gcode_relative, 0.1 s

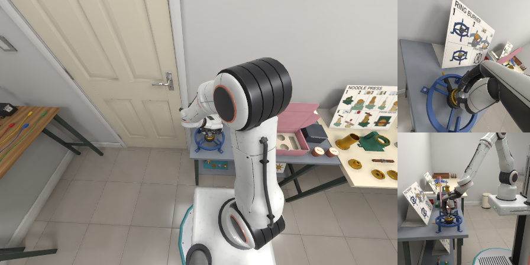R 541 116 102, 2 -4 -100, 63 -78 5, 23, tips 22 43 177, 34 86 178, 9 88 177, -14 57 94, -31 56 85. Base. Camera 14 161 829, 58 3 -81, 5 -100 0

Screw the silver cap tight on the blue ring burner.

G91 G1 X-1.0 Y-0.4 Z-1.4 A-0.1 B0.1 C6.1 S19.6
M100 (index) 0.0 -1.0 0.0
M100 (middle) 0.0 -0.8 1.0
